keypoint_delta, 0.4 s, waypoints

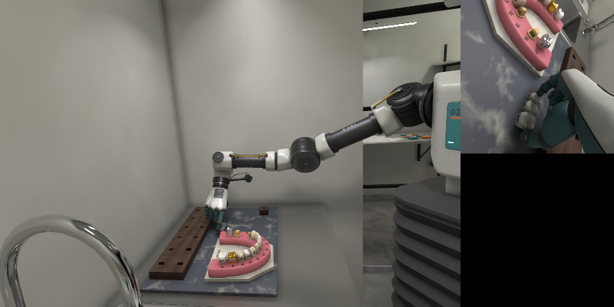R -82 454 942, -17 98 2, -12 0 -99, 42, tips 15 8 124, 16 84 125, 6 45 63, -10 42 56, -22 42 51. Base. Camera 486, -2 19 98, 100 9 0

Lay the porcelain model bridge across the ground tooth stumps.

R499497500503500507499500493t500496500i500506500m500499510r500499508l500498506 B500500500
